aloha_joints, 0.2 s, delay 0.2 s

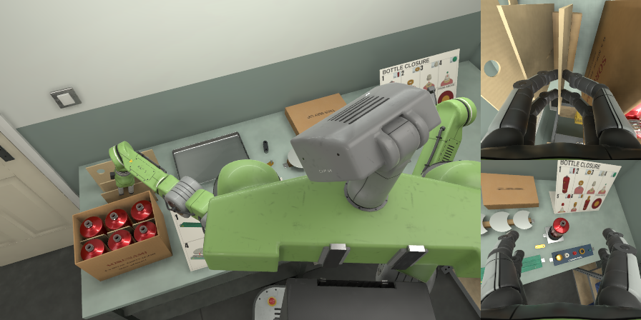R joints 25 -32 96 64 42 -105 87, 554 -374 428, 64 -14 -75, 13 -95 29, 126, tips 18 -74 147, 18 74 147, -18 74 147, -18 -74 147. L joints 55 30 30 32 17 -90 -5, 405 730 173, 2 32 -95, -92 -35 -14, 0, tips 18 8 146, 18 -7 146, -18 -9 146, -18 6 146. Torso joints 837. Base. Camera -240 165 1297, 57 8 -82, 5 -100 -6
[0.957, 0.520, 0.516, 0.557, 0.292, -1.569, -0.088, 0.00, 0.018, 0.008, 0.146, 0.018, -0.007, 0.146, -0.018, -0.009, 0.146, -0.018, 0.006, 0.146, 0.433, -0.564, 1.680, 1.110, 0.725, -1.837, 1.526, 1.00, 0.018, -0.074, 0.147, 0.018, 0.074, 0.147, -0.018, 0.074, 0.147, -0.018, -0.074, 0.147, 0.837, 0.000, 0.000, 0.000]

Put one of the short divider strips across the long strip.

[0.957, 0.503, 0.561, 0.570, 0.314, -1.620, -0.074, 0.00, 0.018, -0.004, 0.140, 0.018, 0.010, 0.136, -0.018, 0.012, 0.136, -0.018, -0.012, 0.136, 0.434, -0.564, 1.680, 1.110, 0.725, -1.836, 1.525, 1.00, 0.018, -0.074, 0.147, 0.018, 0.074, 0.147, -0.018, 0.074, 0.147, -0.018, -0.074, 0.147, 0.837, 0.000, 0.000, 0.000]
